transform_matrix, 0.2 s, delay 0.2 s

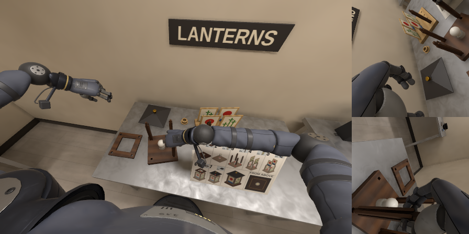R 397 89 223, 45 15 -88, -34 94 -1, 15, tips 15 31 124, 23 61 125, 6 61 125, -10 42 57, -21 38 54. L 475 467 371, 40 12 -91, -29 96 0, 50, tips 15 -14 124, 23 -80 125, 6 -79 125, -10 -40 66, -21 -39 60. Base. Head 12 50. Camera 125 17 764, 62 13 -77, 21 -98 0
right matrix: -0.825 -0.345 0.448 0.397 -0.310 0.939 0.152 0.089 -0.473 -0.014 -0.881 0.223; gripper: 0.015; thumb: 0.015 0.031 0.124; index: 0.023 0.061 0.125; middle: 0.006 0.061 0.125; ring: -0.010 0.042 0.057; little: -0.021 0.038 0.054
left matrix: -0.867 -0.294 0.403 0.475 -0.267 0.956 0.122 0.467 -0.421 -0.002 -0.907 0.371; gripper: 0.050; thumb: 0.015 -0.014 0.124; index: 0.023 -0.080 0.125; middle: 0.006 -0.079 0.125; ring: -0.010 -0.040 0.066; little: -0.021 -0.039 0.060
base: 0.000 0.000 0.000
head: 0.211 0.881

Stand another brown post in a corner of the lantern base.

right matrix: -0.825 -0.345 0.447 0.395 -0.310 0.939 0.152 0.089 -0.472 -0.013 -0.881 0.222; gripper: 0.000; thumb: 0.017 0.046 0.120; index: 0.022 0.054 0.123; middle: 0.006 0.055 0.123; ring: -0.010 0.042 0.056; little: -0.020 0.038 0.054
left thumb: 0.015 -0.015 0.124; index: 0.024 -0.080 0.125; ring: -0.010 -0.040 0.065
head: 0.209 0.881
